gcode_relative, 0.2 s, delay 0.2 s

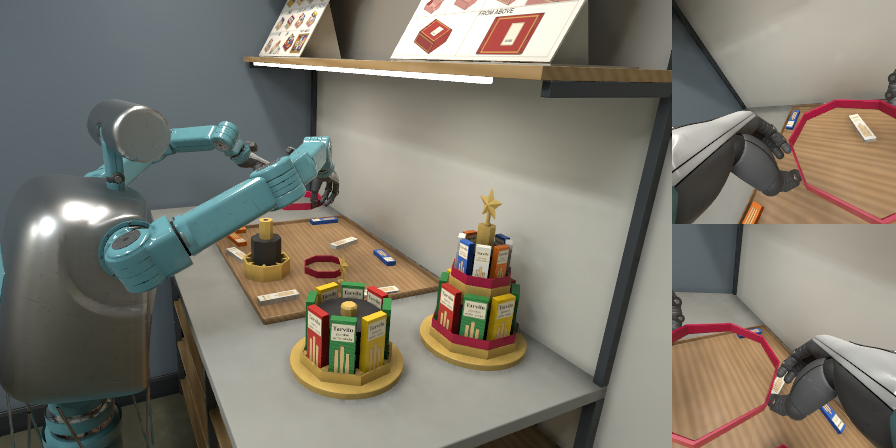R 688 27 171, -9 32 -94, 96 28 0, 27, tips 14 27 123, 21 69 125, 4 70 125. L 614 202 170, 18 -30 -94, -86 -51 0, 28, tips 15 -27 123, 21 -68 125, 4 -70 124. Base. Camera -74 -1118 568, 55 77 -32, 82 -58 3

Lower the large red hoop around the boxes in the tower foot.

T1 G91 G1 X0.0 Y0.0 Z0.0 A0.0 B0.0 C0.0 S31.5
T1 M100 (thumb) 0.7 -0.9 0.9
T2 G91 G1 X0.0 Y0.0 Z0.0 A0.0 B0.0 C0.0 S26.6
T2 M100 (thumb) 0.3 3.1 0.6
T2 M100 (index) 0.9 -2.0 0.8
T2 M100 (middle) 0.0 -1.3 1.1
M100 (base) -1.5 -30.0 -6.0
